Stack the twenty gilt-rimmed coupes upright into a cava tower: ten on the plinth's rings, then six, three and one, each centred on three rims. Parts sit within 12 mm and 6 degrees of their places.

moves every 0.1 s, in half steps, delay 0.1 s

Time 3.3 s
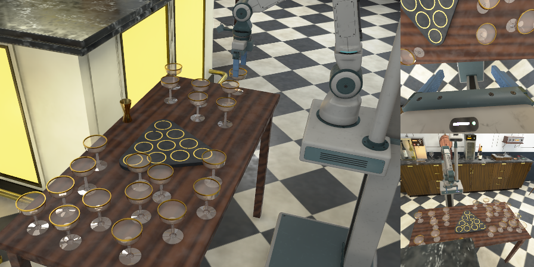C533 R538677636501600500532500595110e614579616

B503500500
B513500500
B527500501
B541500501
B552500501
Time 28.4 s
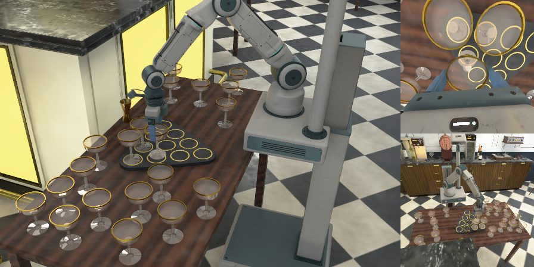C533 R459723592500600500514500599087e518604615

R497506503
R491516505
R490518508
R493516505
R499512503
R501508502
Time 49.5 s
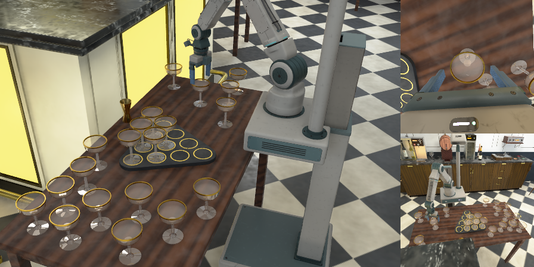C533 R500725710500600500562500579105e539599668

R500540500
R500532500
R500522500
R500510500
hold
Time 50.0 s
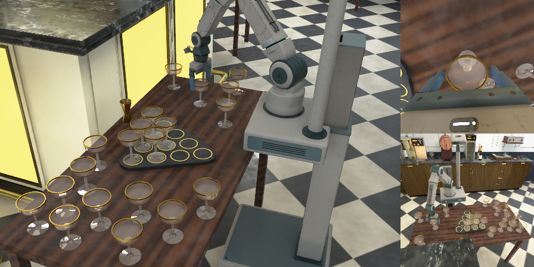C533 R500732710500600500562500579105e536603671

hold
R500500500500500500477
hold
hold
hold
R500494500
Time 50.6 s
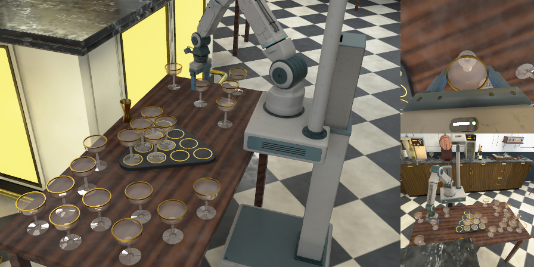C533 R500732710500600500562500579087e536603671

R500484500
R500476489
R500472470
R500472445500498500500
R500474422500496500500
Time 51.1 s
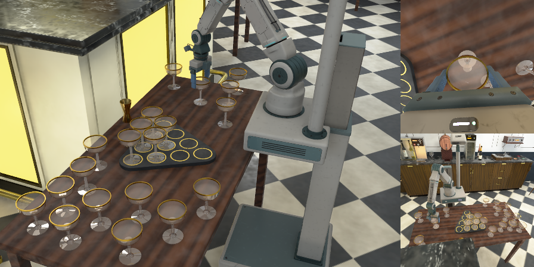C533 R500727704500600500561500579087e538598666

R500480404500494500500
R502486396500490500500
R500488392498488501500
R500488392498490501500
R500490392499490498500
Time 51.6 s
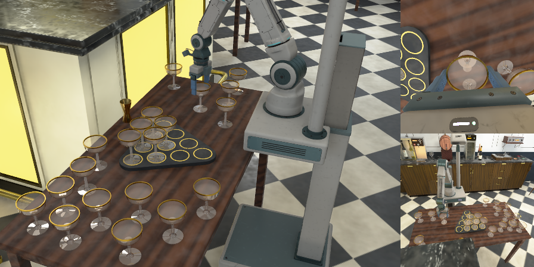C533 R500723680499600500555500583087e540592654

R498492391499490498500
R496492391500490500500
R497492393498490501500
R496494391498488501500
R494496392500488500500
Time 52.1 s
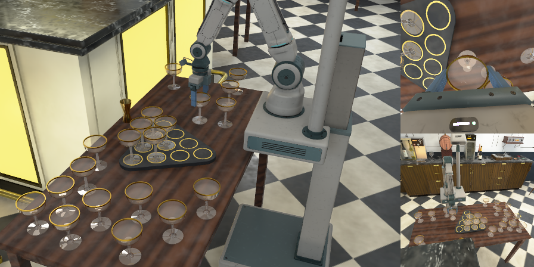C533 R499721651500600500547500588087e543587639

R491496391500490500500
R490496391500490500500
R484496393498490501500
R478498393498490501500
R472500395499490498500
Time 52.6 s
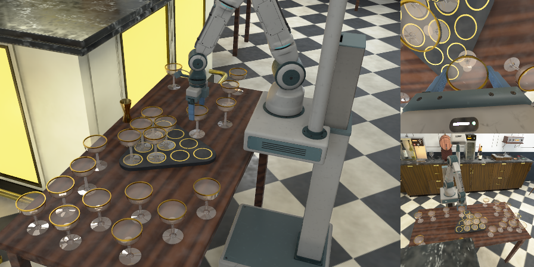C533 R496721623499600500539500592087e542586626

R464502398500490500500
R458506409498492501500
R453508425498494501500
R456508446
R469506466
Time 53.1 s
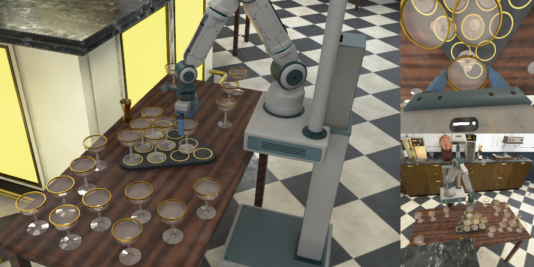C533 R485722599500600500532500595087e535591615

R483502483
hold
R498498501
hold
hold
hold
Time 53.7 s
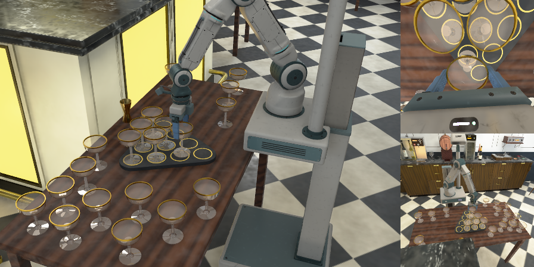C533 R482723596500600500532500595087e532593613

R494508502
R491516505
R491520505
R493516505
R497512503
R498508501
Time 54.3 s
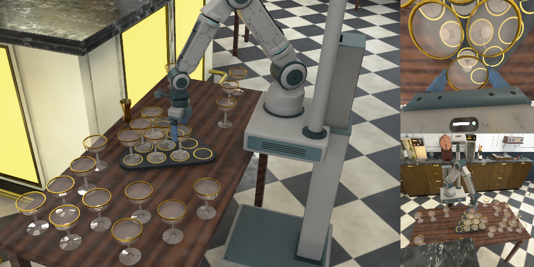C533 R480727597500600500532500595087e528596612

hold
hold
hold
R500498500500500500500
hold
hold
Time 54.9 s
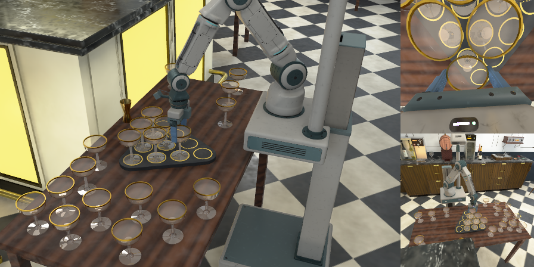C533 R480728597500600501532500595087e528596612

hold
R500500500500500500510
R500500500500500500509
hold
hold
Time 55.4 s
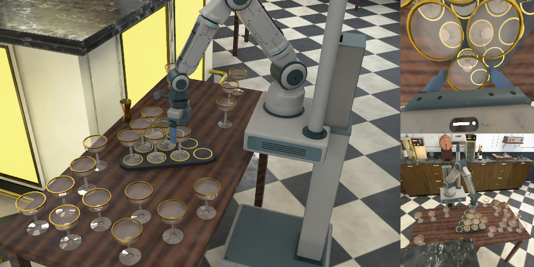C533 R480728597500600500532500595096e528596612

R501496502
R502488499
R502476499
R502458499
R504452492498500501509
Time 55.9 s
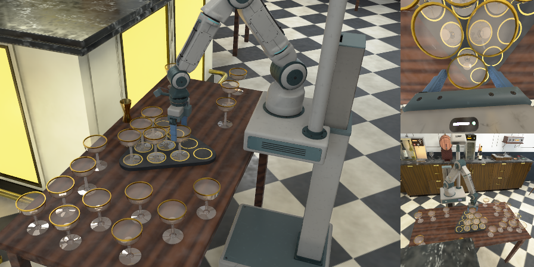C533 R480723597500600500532500595096e531594613

R509460476498498501500
R516474454500492500500
R524484428502482499500
R530492411502472499500
R532498404500466500500
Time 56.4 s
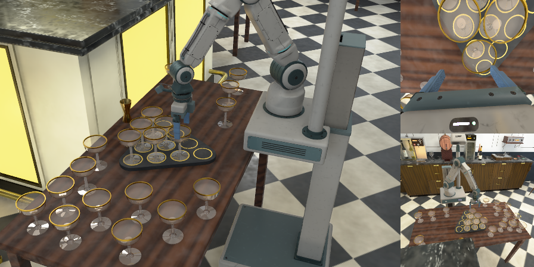C533 R485716582500600501520500598105e537591608

R533500401499464498500
R533502401499464498500
R533504400500466500500
R533506400498464501500
R533508401498464501500
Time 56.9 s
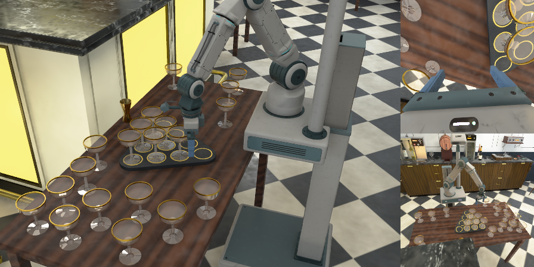C533 R493716558500600501491499600105e537593600

R533508401500464500500
R533510401500464500500
R533512401500464500500
R532514408500468500500
R528514416498478501500
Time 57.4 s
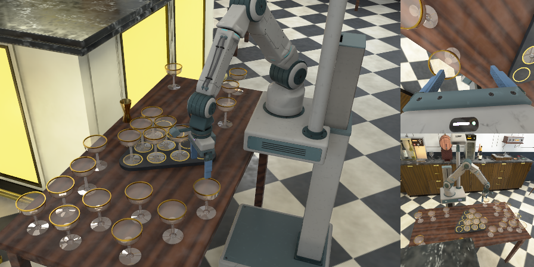C533 R501719532500600501458499591105e536599588

R523514433498488501500
R516512456
R509506476500498500500
R503502490
hold
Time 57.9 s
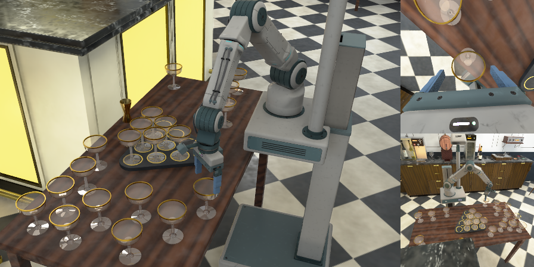C533 R506722519500600500451499587105e536605578

hold
hold
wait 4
R499512504
R498524507
R498536505
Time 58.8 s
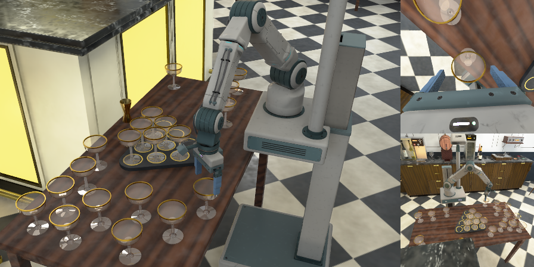C533 R506725520500600500451500587105e535606578

R499540503
R499534503
R498524501
R500512500
hold
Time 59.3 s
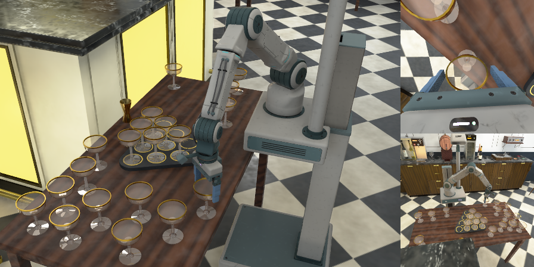C533 R505732520500600500451500587105e533610575

hold
R501498502500500500478
hold
R500500500
hold
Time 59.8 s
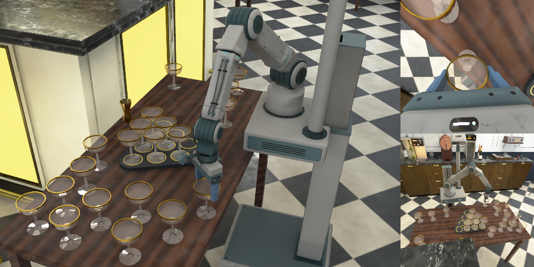C533 R506732520500600500451500587087e533610575

R500498500
R500490500500500500495
R501480504
R501474521
R504474541
R505478568
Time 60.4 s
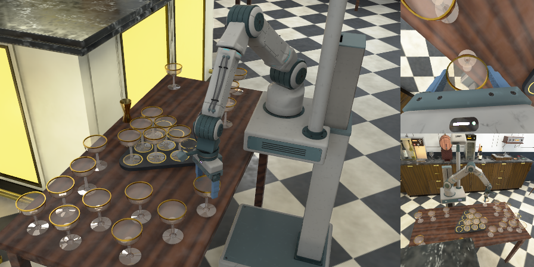C533 R506729521500600500451499587087e534608577

R508482590
R509486605500502500500
R509488609
R509488609
R509488609
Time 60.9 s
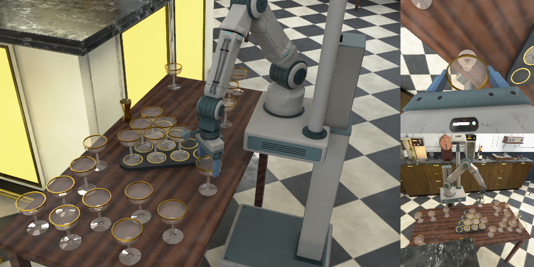C533 R508725548500600500451500587087e538595594

R509488609500502500500
R507488610
R503488611502502499500
R498488611502502499500
R496488609
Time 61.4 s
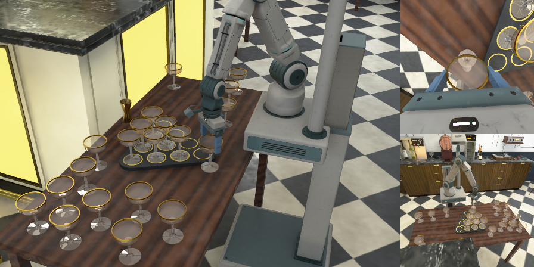C533 R509722577500600500453500588087e543587611

R491488609
R485488609500502500500
R476490608
R467492605502502499500
R459494601
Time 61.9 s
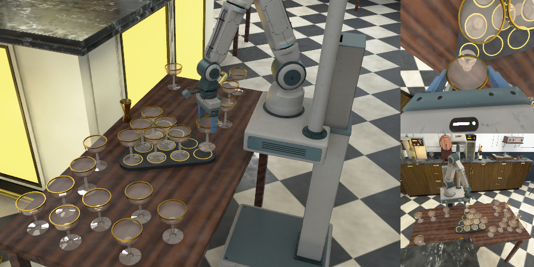C533 R506719603500600499454501589087e547585623

R449498596502502499500
R439502591501502502500
R427508581501502502500
R421512572
R421514557
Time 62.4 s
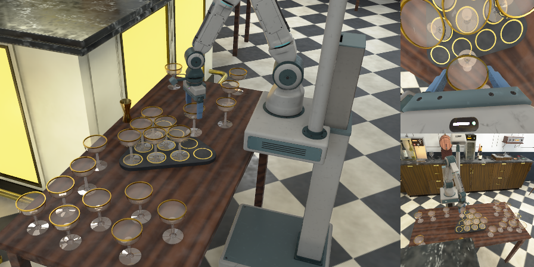C533 R492720628500600500455500589087e540588634

R429512544
R448510527
R467506514
R485502505
hold
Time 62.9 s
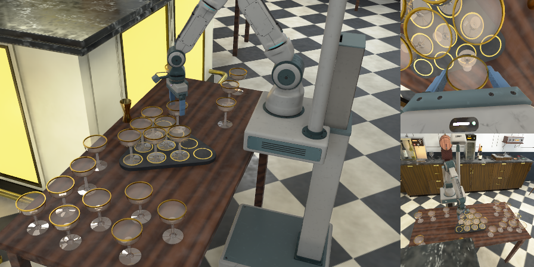C533 R476723638500600500455500589087e530595640

hold
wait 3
R501498497
hold
hold
hold
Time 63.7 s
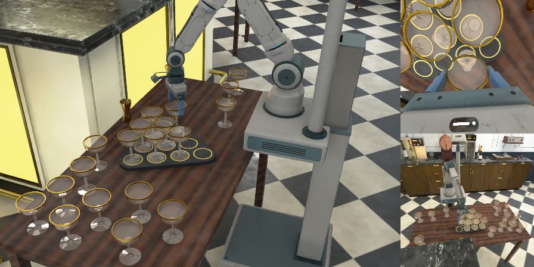C533 R475723638500600500455500589087e530595640

R499508496
R495516493
R495520491
R496516495
R499512496
R499508498
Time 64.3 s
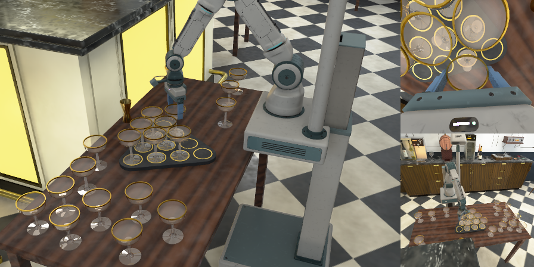C533 R474727637500600500455500589087e526597640

hold
hold
R500498500
hold
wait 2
R500500500500500500510
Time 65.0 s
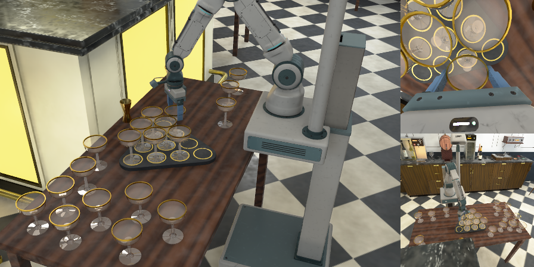C533 R474728636500600500455500589087e526597639

R500500500500500500509
hold
hold
R500496500
R500488500
R501474502
